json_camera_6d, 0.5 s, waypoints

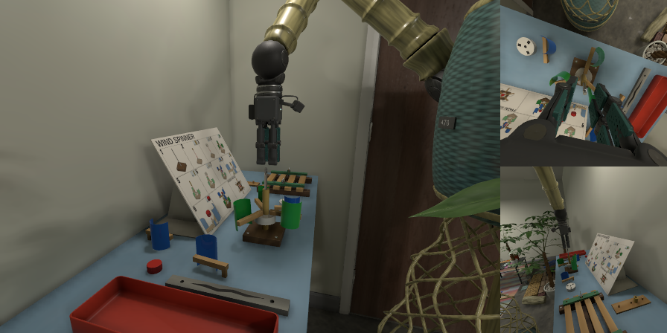R 48 -27 628, 0 98 21, -26 20 -94, 32. Base. Camera 344, 0 -97 -23
{"arm": {"position": [0.048, -0.027, 0.628], "rotation": [0.965, 0.051, -0.257, -0.262, 0.202, -0.944], "gripper": 0.032}, "base": [0.000, 0.000, 0.000]}

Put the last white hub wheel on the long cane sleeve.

{"arm": {"position": [0.088, -0.036, 0.738], "rotation": [0.925, -0.081, 0.372, 0.381, 0.209, -0.901], "gripper": 0.032}, "base": [0.000, 0.000, 0.000]}
